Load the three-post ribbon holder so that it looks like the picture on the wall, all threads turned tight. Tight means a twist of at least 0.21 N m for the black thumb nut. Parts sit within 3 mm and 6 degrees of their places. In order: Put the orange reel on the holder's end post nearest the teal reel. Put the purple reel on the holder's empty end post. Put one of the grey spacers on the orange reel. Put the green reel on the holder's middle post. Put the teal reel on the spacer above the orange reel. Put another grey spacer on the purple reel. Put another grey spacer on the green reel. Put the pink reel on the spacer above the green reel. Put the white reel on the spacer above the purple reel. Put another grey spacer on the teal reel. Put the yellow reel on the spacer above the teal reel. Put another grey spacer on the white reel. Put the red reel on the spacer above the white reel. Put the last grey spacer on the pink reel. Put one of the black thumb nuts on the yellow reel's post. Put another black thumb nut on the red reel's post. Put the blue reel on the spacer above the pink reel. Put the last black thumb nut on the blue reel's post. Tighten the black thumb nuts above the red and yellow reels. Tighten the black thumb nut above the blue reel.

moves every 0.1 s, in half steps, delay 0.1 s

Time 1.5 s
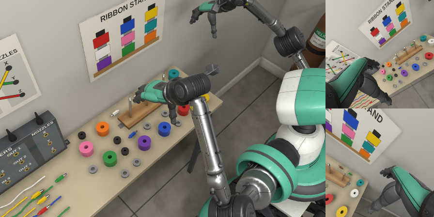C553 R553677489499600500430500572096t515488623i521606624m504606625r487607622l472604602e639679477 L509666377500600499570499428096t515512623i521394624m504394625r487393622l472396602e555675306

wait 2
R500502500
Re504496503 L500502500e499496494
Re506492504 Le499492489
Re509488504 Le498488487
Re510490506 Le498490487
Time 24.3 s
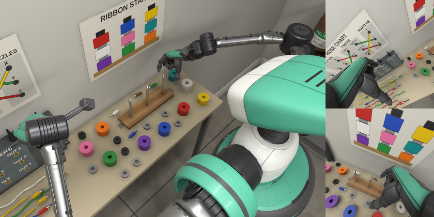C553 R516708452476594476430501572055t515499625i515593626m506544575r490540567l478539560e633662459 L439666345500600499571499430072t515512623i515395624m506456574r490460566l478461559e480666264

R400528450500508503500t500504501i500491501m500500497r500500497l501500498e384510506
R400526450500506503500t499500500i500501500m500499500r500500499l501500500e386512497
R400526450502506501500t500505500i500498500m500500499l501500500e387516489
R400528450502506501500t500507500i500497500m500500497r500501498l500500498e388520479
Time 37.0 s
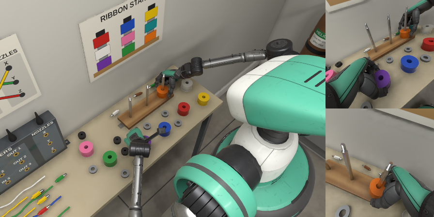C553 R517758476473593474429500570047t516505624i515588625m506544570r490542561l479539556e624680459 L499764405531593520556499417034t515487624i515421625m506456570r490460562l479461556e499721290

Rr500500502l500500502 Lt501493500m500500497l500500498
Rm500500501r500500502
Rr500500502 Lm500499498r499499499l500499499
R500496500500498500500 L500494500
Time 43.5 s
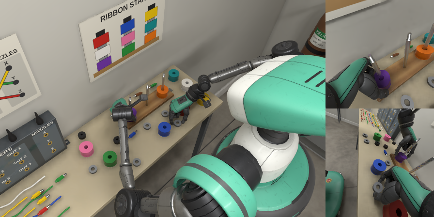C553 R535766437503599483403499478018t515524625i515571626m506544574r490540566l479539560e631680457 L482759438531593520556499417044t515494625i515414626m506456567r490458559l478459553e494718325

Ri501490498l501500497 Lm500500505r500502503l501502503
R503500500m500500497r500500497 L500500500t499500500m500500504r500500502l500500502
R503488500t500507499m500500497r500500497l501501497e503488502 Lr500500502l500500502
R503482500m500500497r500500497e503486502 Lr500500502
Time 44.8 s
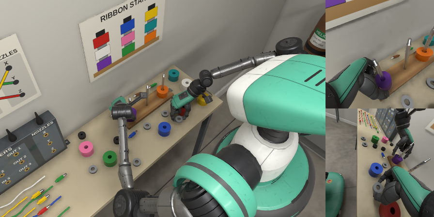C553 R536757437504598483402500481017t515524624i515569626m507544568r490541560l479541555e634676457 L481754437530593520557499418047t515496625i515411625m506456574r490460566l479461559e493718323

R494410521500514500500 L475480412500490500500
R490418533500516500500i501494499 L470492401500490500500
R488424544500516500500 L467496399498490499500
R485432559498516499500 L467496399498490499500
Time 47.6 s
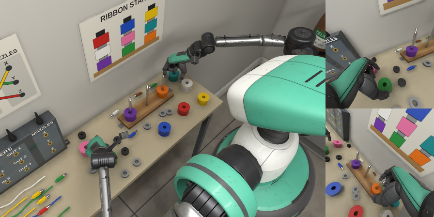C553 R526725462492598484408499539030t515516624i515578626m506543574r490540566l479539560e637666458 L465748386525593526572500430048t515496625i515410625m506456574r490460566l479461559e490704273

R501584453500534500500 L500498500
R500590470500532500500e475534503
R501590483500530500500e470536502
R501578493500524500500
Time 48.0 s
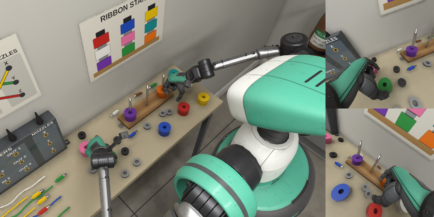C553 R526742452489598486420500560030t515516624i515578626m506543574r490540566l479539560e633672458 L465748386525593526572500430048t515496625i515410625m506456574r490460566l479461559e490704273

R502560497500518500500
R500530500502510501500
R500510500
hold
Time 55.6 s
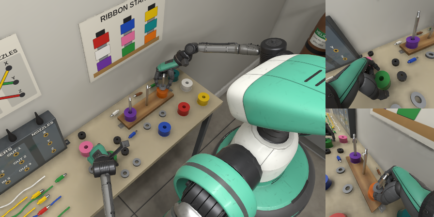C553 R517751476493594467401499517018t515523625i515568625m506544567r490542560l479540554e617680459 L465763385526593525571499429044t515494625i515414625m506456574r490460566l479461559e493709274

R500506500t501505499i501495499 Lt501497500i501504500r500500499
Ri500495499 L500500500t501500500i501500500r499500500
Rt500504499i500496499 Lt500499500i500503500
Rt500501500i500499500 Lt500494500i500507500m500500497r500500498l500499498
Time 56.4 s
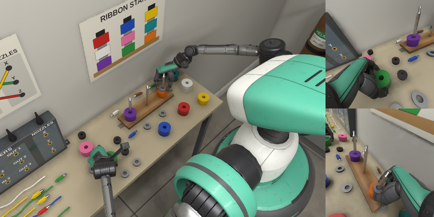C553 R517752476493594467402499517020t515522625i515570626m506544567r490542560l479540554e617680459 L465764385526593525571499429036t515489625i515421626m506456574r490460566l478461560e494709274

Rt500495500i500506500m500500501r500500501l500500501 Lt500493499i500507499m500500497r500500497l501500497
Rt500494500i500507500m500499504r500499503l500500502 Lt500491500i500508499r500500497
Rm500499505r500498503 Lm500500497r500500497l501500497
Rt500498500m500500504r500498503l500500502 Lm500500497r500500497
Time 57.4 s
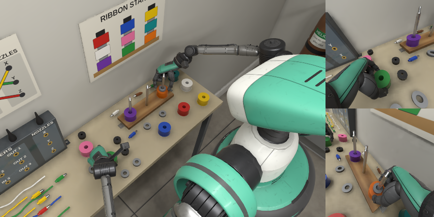C553 R517752476493594467402499517030t515516625i515578626m506543574r490540566l478540558e617680459 L465764385526593525571499429034t515488624i514422625m506456566r490459559l479460553e494709274

Li501508499m500499499r500499499l500499499
R502500501500502500500t500498500i500502500 L500494500
R504498508500510500500t500492500i500508500 L502474501500496500500
R508498516500518500500t500488500i500511500 L502450504500494500500
R514496524500526500500 L507428511500492500500
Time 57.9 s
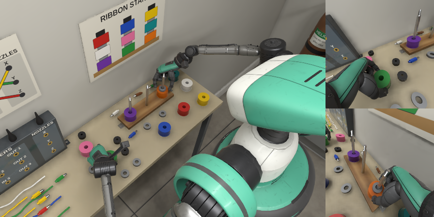C553 R517752477492594468402499522037t515511625i515583626m506543574r490540566l479539559e618680459 L465761385526593525572499431035t515489624i515422625m506455565r490458558l478459552e494709274

R518496529499532502500 L512414520500488500500
R520494533499538502500 L520414530500486500500
R520496533500538500500i500501500 L523418538500486500500
R519494535500538500500 L529428550500484500500
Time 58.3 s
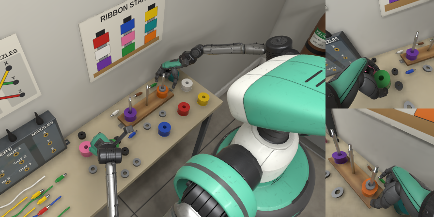C553 R520751483484594470410499544048t515503625i515589626m506543574r490540566l479539559e623677459 L468745390523593527578499437035t515489624i515422625m506455565r490458558l478459552e492709276

R518496532499538502500 L535434563500484500500
R518496532499538502500e513476503 L540442572500482500500
R518496532497538500500 L544446580500482500500
R517494533498538499500 L547450582500480500500
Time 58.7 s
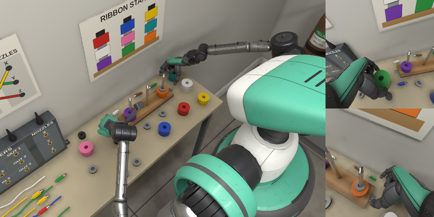C553 R524750490475594475425498566048t515503625i515590626m506543574r490540566l479539559e626672460 L475732403520593530585499447035t515489624i515422625m506455565r490458558l478459552e490715292

R518496532500538500500 L548448585500480500500
R518494532499538502500 L548450585500480500500
R518494532499538502500 L549450586500482500500e510488621
R518496532500538500500 L549452586500482500500
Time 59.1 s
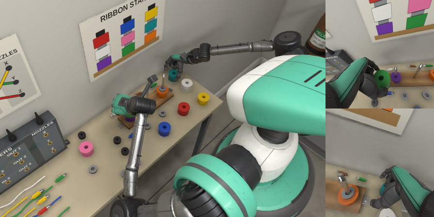C553 R527749497469593481445499584048t515503625i515590626m506543574r490540566l479539559e629671459 L484721421515593532592499460035t515489624i515422625m506455565r490458558l478459552e492718317

R517496533500538500500 L549452584500480500500e510464611
R517494533499536502500 L546460578502480501500e501450597
R515494529499534502500 L540472572502482501500e494444579
R513496523500528500500 L530500556500484500500e498456554
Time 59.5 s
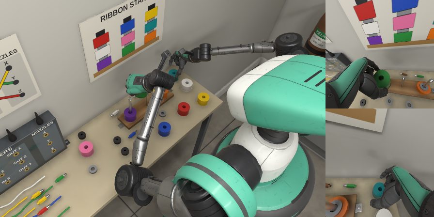C553 R531748504464593489468499595048t515503625i515590626m506543574r490540566l479539559e630673459 L494713438510593534596500473035t515489624i515422625m506455565r490458558l478459552e493711340

R509498515500522500500 L521524539500486500500e501474531
R504498508 L512540520501490498500e504494511
L505540509501494498500
R500498500 L502526501
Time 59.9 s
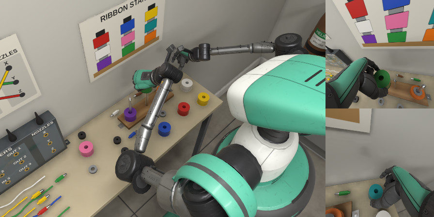C553 R532748507463593493481499598048t515503625i515590626m506543574r490540566l479539559e630673459 L498718445507593535598499481035t515489624i515422625m506455565r490458558l478459552e493705348

hold
hold
hold
hold
L503502522
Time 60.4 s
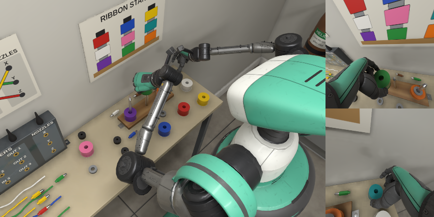C553 R532748507463593493481499598048t515503625i515590626m506543574r490540566l479539559e630673459 L498720445507593535598499482035t515489624i515422625m506455565r490458558l478459552e494706348

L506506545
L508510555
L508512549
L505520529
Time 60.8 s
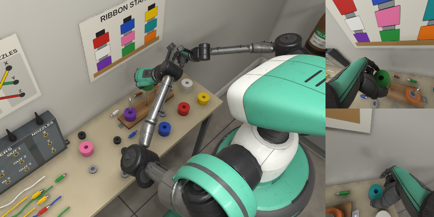C553 R532748507463593493481499598048t515503625i515590626m506543574r490540566l479539559e630673459 L499722453507593535598499482035t515489624i515422625m506455565r490458558l478459552e497704353

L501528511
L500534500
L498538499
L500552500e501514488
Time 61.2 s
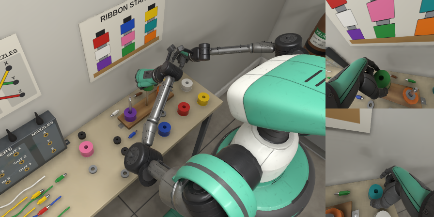C553 R532748507463593493481499598048t515503625i515590626m506543574r490540566l479539559e630673459 L499728456507593535598499482035t515489624i515422625m506455565r490458558l478459552e500705355

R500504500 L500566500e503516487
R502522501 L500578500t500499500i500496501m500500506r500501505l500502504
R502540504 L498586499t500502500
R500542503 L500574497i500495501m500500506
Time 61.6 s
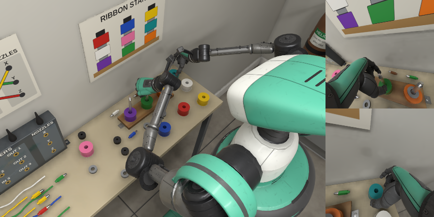C553 R532751507463593493481499598048t515503625i515590626m506543574r490540566l479539559e630674459 L499742456507593535598499482026t515482624i515427625m506455568r490459560l478460554e501708352

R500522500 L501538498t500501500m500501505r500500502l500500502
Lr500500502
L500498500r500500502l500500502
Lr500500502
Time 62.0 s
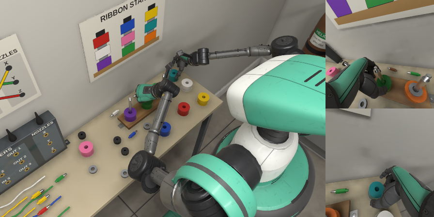C553 R532755508463593493481499598048t515503625i515590626m506543574r490540566l479539559e628676459 L499749456507593535598499482028t515483624i515424626m506456574r490459564l478460557e503711351

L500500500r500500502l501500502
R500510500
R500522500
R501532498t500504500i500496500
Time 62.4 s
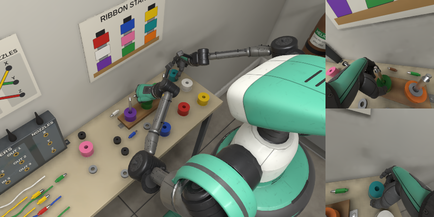C553 R532756508463593493481499598048t515503625i515590626m506543574r490540566l479539559e628676459 L499749456507593535598499482028t515483624i515424626m506456574r490459566l479461559e503711351

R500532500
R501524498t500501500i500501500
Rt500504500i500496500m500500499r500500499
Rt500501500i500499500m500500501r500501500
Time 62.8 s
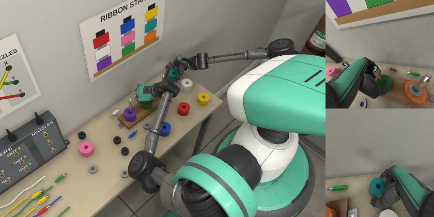C553 R532762508463593493481499598044t515506625i515588626m506543574r490540566l479539559e626679458 L499749456507593535598499482028t515483624i515424626m506456574r490459566l479460559e503711351

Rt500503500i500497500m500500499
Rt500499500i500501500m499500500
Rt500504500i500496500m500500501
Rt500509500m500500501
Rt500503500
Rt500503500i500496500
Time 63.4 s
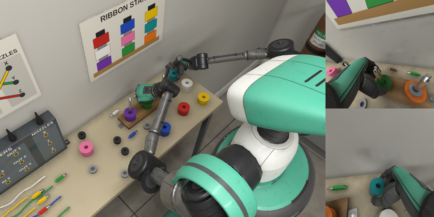C553 R532762507463593493481499598036t515512625i515582626m506543574r490541566l479539559e626679458 L499749456507593535598499482028t515483624i515424626m506456574r490459566l479460559e503711351

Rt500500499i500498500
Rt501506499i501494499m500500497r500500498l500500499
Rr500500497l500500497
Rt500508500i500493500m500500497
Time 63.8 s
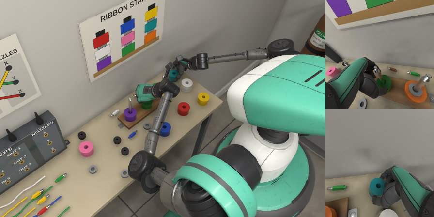C553 R532762508463593493481499598034t515513624i515580625m506543573r490541565l479539559e626679458 L499749456507593535598499482028t515483624i515424626m506456574r490459566l479460559e503711351

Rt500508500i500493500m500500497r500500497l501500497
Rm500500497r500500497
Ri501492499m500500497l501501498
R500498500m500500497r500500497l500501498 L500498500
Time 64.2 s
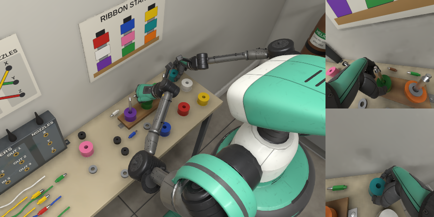C553 R532762507463593493481499598033t515514624i515580626m506543569r490540561l479539555e626679458 L499749456507593535598499482028t515483624i515424626m506456574r490459566l479460559e503711351

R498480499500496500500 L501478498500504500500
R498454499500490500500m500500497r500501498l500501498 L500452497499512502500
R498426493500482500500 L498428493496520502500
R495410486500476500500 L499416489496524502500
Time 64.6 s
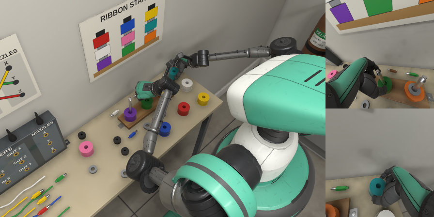C553 R532756507463593492476499597033t515514625i515580625m506543566r490541559l479541553e628677458 L499743456508594534597500477028t515483624i515424626m506456574r490459566l479460559e501710350

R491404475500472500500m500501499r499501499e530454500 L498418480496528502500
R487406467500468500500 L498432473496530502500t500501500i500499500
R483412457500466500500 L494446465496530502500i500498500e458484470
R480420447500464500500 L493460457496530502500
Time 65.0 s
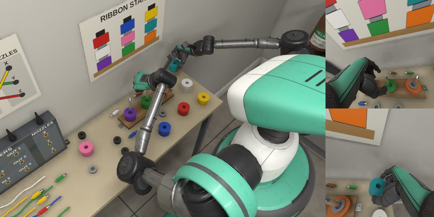C553 R530737502466593485457499590034t515514625i515580625m506544564r490542558l479541552e634669458 L499728452513595530591500458029t515484624i515423626m506456574r490459566l479460559e495706348

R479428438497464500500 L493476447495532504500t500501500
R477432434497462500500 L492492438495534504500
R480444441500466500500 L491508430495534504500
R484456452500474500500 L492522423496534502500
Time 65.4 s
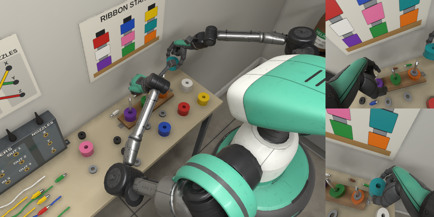C553 R526723489471593477436499577034t515514625i515580625m506544564r490542558l479541552e637665458 L498724440517596523579501438030t515484624i515422625m506456574r490459566l479460559e486706338

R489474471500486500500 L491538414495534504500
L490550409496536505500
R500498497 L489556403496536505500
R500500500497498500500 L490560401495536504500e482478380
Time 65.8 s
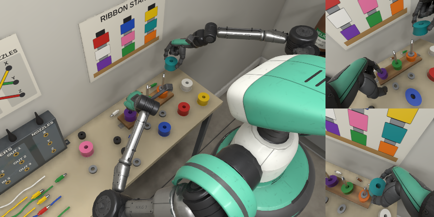C553 R525719484473593475429499571034t515514625i515580625m506544564r490542558l479541552e637663458 L496732422519597516561501421031t515485624i515422625m506456574r490459566l479460559e481707317

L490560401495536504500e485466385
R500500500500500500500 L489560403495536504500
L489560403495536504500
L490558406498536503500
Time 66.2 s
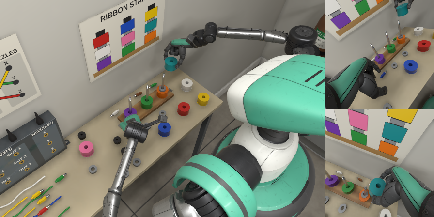C553 R525719484473593474429499570034t515514625i515580625m506544564r490542558l479541552e637664458 L494744401519598508539500408031t515485624i515422625m506456574r490459566l479460559e478701294

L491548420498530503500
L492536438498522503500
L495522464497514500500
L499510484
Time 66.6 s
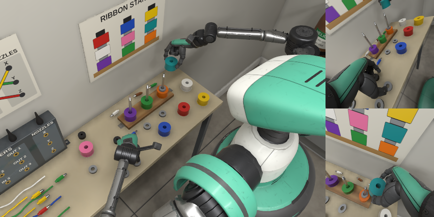C553 R525719484473593474429499570034t515514625i515580625m506544564r490542558l479541552e637664458 L492753386517598503520499402031t515485624i515422625m506456574r490459566l479460559e479692278

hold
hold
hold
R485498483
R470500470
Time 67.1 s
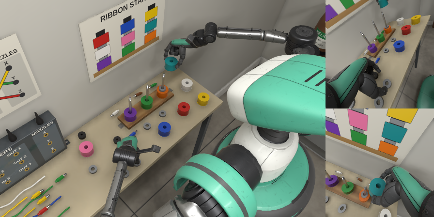C553 R525719484473593474429499570034t515514625i515580625m506544564r490542558l479541552e637664458 L492754385518598502519499402031t515485624i515422625m506456574r490459566l479460559e479691277

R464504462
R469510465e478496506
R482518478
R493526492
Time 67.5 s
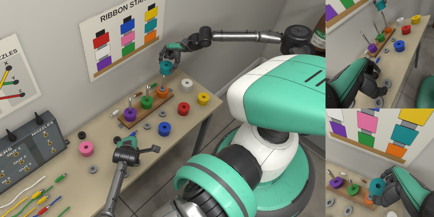C553 R518720477473593474429499570034t515514625i515580625m506544564r490542558l479541552e633664459 L492754385518598502519499402031t515485624i515422625m506456574r490459566l479460559e479691277

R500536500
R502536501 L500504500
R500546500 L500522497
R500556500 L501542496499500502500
